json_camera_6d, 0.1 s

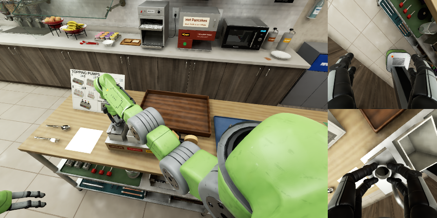R -260 69 812, -1 71 71, 73 49 -48, 19, tips 19 -17 145, 18 18 145, -18 17 145, -18 -17 145. L -511 365 497, 0 71 71, 82 -40 41, 126, tips 18 74 147, 18 -74 147, -18 -74 147, -18 74 147. Base. Head -35 45. Camera 800, 0 -71 -71
{"right": {"position": [-0.260, 0.069, 0.812], "rotation": [0.685, -0.511, 0.519, 0.729, 0.487, -0.482], "gripper": 0.019, "thumb": [0.019, -0.017, 0.145], "index": [0.018, 0.018, 0.145], "middle": [-0.018, 0.017, 0.145], "ring": [-0.018, -0.017, 0.145]}, "left": {"position": [-0.511, 0.365, 0.497], "rotation": [-0.573, -0.581, 0.578, 0.820, -0.403, 0.407], "gripper": 0.126, "thumb": [0.018, 0.074, 0.147], "index": [0.018, -0.074, 0.147], "middle": [-0.018, -0.074, 0.147], "ring": [-0.018, 0.074, 0.147]}, "base": [0.000, 0.000, 0.000], "head": [-0.611, 0.785]}

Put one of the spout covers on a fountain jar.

{"right": {"position": [-0.260, 0.072, 0.815], "rotation": [0.687, -0.508, 0.519, 0.726, 0.489, -0.483], "gripper": 0.005, "thumb": [0.017, 0.003, 0.135], "index": [0.022, -0.011, 0.131], "middle": [-0.014, -0.011, 0.131], "ring": [-0.014, 0.010, 0.131]}, "left": {"position": [-0.511, 0.365, 0.497], "rotation": [-0.573, -0.581, 0.578, 0.820, -0.403, 0.407], "gripper": 0.126, "thumb": [0.018, 0.074, 0.147], "index": [0.018, -0.074, 0.147], "middle": [-0.018, -0.074, 0.147], "ring": [-0.018, 0.074, 0.147]}, "base": [0.000, 0.000, 0.000], "head": [-0.611, 0.785]}
